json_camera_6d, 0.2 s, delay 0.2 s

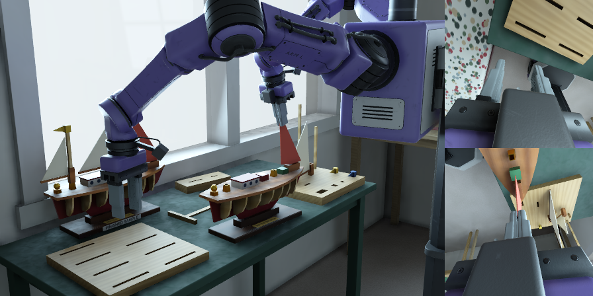R 180 -82 1555, 22 88 43, -69 -16 70, 1. L -204 129 1102, 2 97 24, 51 -22 83, 45. Base. Camera 598, -2 -97 -24
{"right": {"position": [0.180, -0.082, 1.555], "rotation": [-0.685, 0.451, -0.572, -0.694, -0.164, 0.701], "gripper": 0.001}, "left": {"position": [-0.204, 0.129, 1.102], "rotation": [-0.860, -0.109, 0.499, 0.511, -0.217, 0.832], "gripper": 0.045}, "base": [0.000, 0.000, 0.000]}

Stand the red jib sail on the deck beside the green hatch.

{"right": {"position": [0.181, -0.082, 1.556], "rotation": [-0.685, 0.451, -0.572, -0.694, -0.164, 0.701], "gripper": 0.024}, "left": {"position": [-0.204, 0.128, 1.102], "rotation": [-0.860, -0.109, 0.499, 0.511, -0.217, 0.832], "gripper": 0.045}, "base": [0.000, 0.000, 0.000]}
